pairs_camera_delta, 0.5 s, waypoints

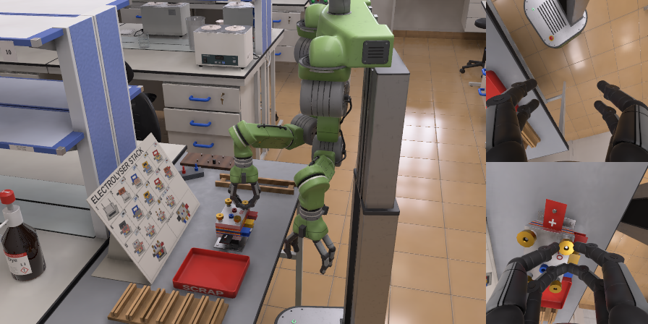R 7 143 1747, 4 91 42, 100 -3 -3, 18, tips 18 -18 145, 18 17 145, -18 6 142, -18 -5 142. L 188 274 1468, 4 88 48, 79 27 -56, 93, tips 18 54 147, 18 -54 147, -18 -55 146, -18 55 147. Base. Camera 1076, -4 -88 -48

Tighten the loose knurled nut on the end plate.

R: position x=-6 y=-1 z=+2 rotation rx=+1.0 ry=+19.2 rz=+10.3 grip=-16 thumb thumb_x=+0 thumb_y=+23 thumb_z=-11 index index_x=+0 index_y=-34 index_z=-18 middle middle_x=+0 middle_y=-23 middle_z=-14 ring ring_x=+0 ring_y=+23 ring_z=-14 | L: position x=+0 y=+0 z=+0 rotation rx=-0.1 ry=+0.0 rz=+0.0 grip=+1 thumb thumb_x=+0 thumb_y=+0 thumb_z=+0 index index_x=+0 index_y=-1 index_z=+0 middle middle_x=+0 middle_y=-1 middle_z=+0 ring ring_x=+0 ring_y=+1 ring_z=+0 | base forward=+0 left=+0 turn_left=+0.0
